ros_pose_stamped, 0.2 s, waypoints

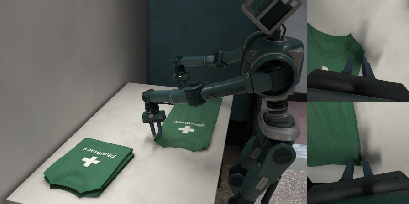R 488 -531 842, -19 0 -98, 98 -7 -19, 24. L 542 79 842, -19 2 -98, 98 -7 -19, 24. Base. Camera 256 1462 1658, 20 -89 -41, -98 -21 -1
right_pose: {position: {x: 0.4882, y: -0.5315, z: 0.8422}, orientation: {x: -0.727, y: -0.680, z: 0.068, w: 0.065}}
right_gripper: {position: 0.0236}
left_pose: {position: {x: 0.5416, y: 0.0794, z: 0.8421}, orientation: {x: -0.729, y: -0.678, z: 0.064, w: 0.070}}
left_gripper: {position: 0.0238}
base: {forward: 0.0000, left: 0.0000, turn_left: 0.000}

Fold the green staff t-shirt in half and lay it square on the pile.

right_pose: {position: {x: 0.4947, y: -0.5316, z: 0.8569}, orientation: {x: -0.728, y: -0.681, z: 0.053, w: 0.052}}
right_gripper: {position: 0.0266}
left_pose: {position: {x: 0.5473, y: 0.0796, z: 0.8569}, orientation: {x: -0.730, y: -0.679, z: 0.051, w: 0.057}}
left_gripper: {position: 0.0268}
base: {forward: -0.0001, left: -0.0001, turn_left: 0.000}
